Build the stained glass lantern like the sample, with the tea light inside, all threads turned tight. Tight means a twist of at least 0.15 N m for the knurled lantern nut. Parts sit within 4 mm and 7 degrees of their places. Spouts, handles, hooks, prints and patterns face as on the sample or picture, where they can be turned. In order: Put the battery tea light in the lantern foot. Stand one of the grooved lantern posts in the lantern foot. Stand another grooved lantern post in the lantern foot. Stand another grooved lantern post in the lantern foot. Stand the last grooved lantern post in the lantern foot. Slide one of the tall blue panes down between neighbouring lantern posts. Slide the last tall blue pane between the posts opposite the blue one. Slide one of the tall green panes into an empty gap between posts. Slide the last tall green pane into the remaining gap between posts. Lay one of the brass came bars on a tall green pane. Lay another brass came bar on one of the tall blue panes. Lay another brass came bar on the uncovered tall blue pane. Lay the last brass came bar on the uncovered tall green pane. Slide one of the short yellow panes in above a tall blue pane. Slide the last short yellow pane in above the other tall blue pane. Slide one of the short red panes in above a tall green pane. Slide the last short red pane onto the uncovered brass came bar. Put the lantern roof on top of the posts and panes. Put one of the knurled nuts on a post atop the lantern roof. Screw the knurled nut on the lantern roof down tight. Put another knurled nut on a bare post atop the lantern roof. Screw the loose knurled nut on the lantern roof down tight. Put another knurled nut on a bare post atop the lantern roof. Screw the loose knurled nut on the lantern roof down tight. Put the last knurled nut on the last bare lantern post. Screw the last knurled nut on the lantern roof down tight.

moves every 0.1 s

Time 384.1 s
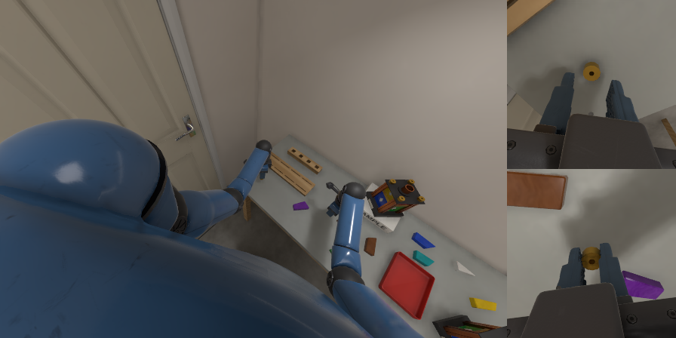C557 R597709320500600500420500441020e567650246 L514714380500600499504499400038e480646309

L500499500501500500500
hold
L500501499
L500507499500501500500
L500514500500502500500
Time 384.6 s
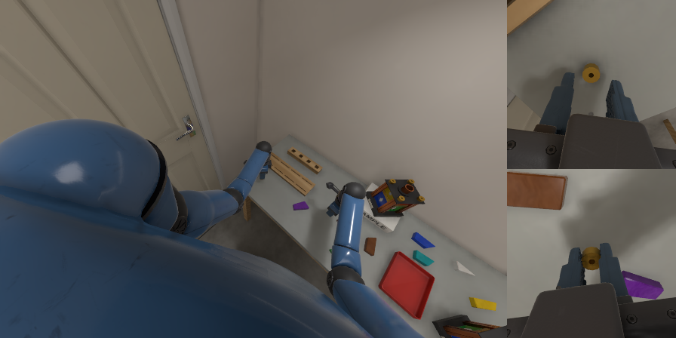C557 R597709320500600500420500441020e567650246 L514717380500600500503500400038e480646309

L500518500
L500520499
L500517499
L500511500
L500505500
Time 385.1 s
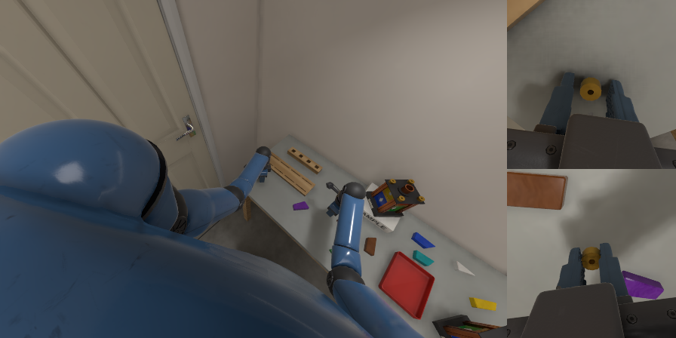C557 R597709320500600500420500441020e567650246 L514725380500600500502500400038e481645311

hold
hold
L500499500500501500461
hold
hold
hold
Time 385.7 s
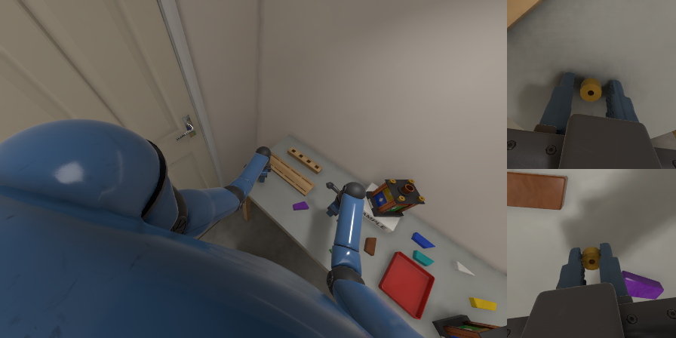C557 R597709320500600500420500441020e567650246 L514725380500600500501500400038e481645311

hold
hold
hold
hold
R509497494500496500500 L500487500
R520494487500491500500 L501474499
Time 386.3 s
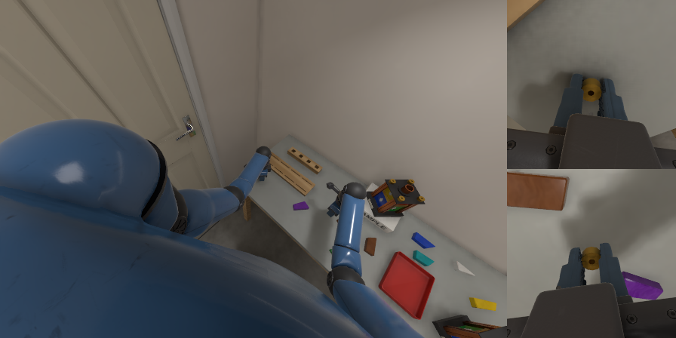C557 R599708319500600500421500439020e567650245 L514723380500600500501500400021e480645310

R530491478500487500500 L507462495
R537489472500484500500 L515457490500498500500
R539488468500483500500 L524465484500493501500
R539488467500482500500 L532478479499487501500
R537488466499482500500 L535486478499483500500
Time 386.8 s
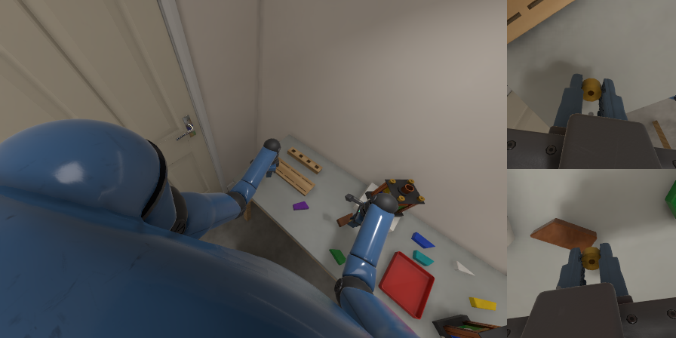C557 R618703304500600501443501418020e572652239 L524705374499600500512500401021e483647306

R535488465499482500500 L535487479500482499500
R534488464499482499500 L534487479500482500500
R534488462500482499500 L534487479500481500500
R533488461500482500500 L534487479500481500500
R532489461499482500500 L535487479500481499500
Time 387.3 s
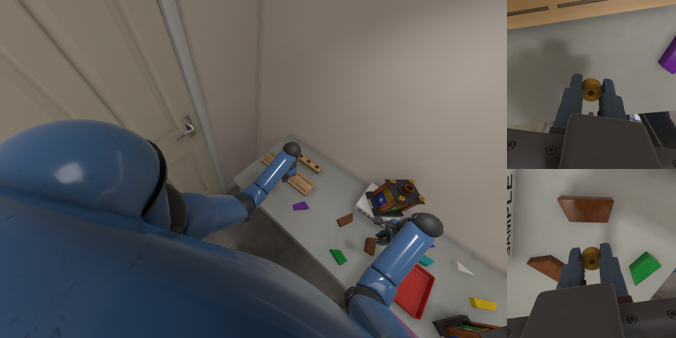C557 R637696283500600501474501403020e577652233 L543698362499600501546501411021e491646302

R531491460499482500500 L535487479500481499500
R530492459500482500500 L534487479499481500500
R529493458500482499500 L534487479499481500500
R529494458499482499500 L533488479500481500500
R529493458499481500500 L533487479500481500500
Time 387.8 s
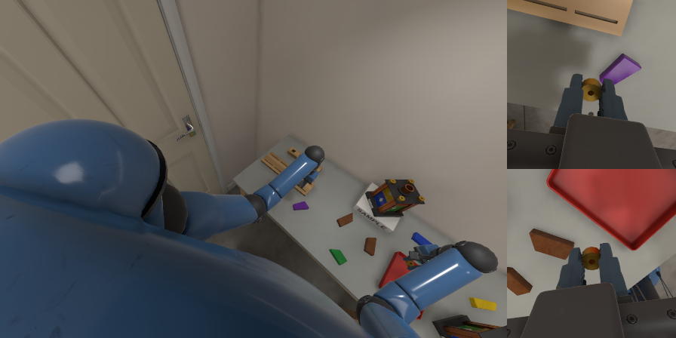C557 R654692260500600500508500400020e583651227 L562691350499600500575501434021e500642301

R531491459500481500500 L534487479500481499500
R533490461500482500500 L535487479500481499500
R534488463499482499500 L534487479500481500500
R533485463499482499500 L534487479500481500500
R531482463500482500500 L534487478500481500500
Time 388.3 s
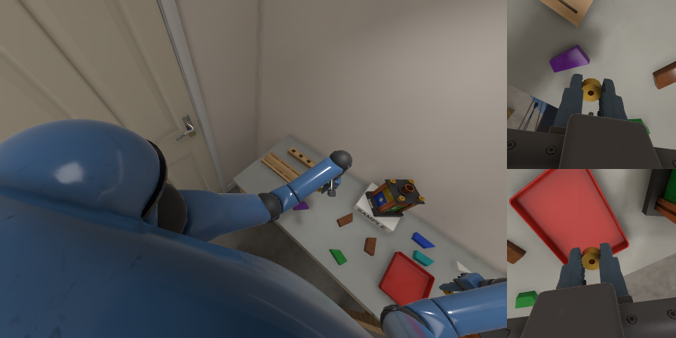C557 R672686239500600500542500409020e596646222 L581684338499600500594501465021e512635299

R528479463500482500500 L534487478500481499500
R526477462500482500500 L534487479500481499500
R524475461500482500500 L533487479499481500500
R521474461500482499500 L532487480499482500500
R517479458499482499500 L526490484500485499500
